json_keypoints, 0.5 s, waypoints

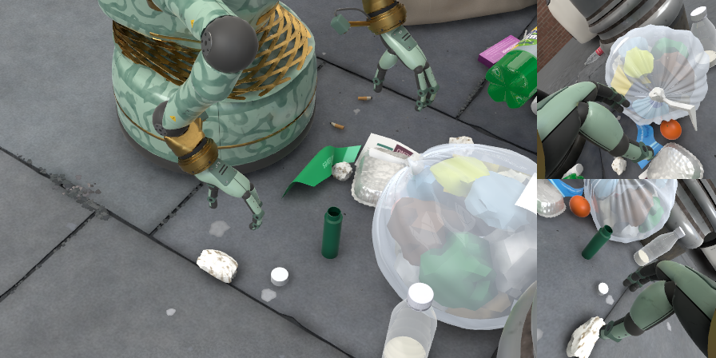R 257 -284 138, 0 0 -100, 99 13 0, 64, tips 13 1 105, 18 77 106, 3 78 105. L 396 -12 265, 1 -13 -99, -100 -3 -1, 64, tips 13 -1 105, 18 -77 106, 4 -78 105. Camera 780 -954 1159, -38 55 -74, 82 57 1
{"right": {"points": [256.7, -283.4, 258.1, 214.9, -289.0, 138.1, 298.4, -278.1, 138.1], "thumb": [12.8, 0.6, 104.5], "index": [17.7, 76.6, 105.6], "middle": [3.4, 78.2, 105.3]}, "left": {"points": [394.5, 4.3, 383.9, 353.7, -12.8, 264.6, 438.0, -10.6, 265.3], "thumb": [12.8, -0.6, 104.6], "index": [17.7, -76.7, 105.6], "middle": [3.5, -78.2, 105.3]}}

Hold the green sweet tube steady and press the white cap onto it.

{"right": {"points": [315.1, -273.7, 225.5, 293.7, -283.2, 105.6, 335.9, -265.2, 105.4], "thumb": [13.2, 20.9, 103.0], "index": [17.7, 64.2, 105.1], "middle": [3.4, 68.8, 104.8]}, "left": {"points": [354.5, 18.1, 255.3, 336.9, -40.1, 149.3, 383.0, -35.6, 149.2], "thumb": [13.3, -20.9, 103.0], "index": [17.7, -65.0, 104.5], "middle": [3.6, -70.4, 104.8]}}
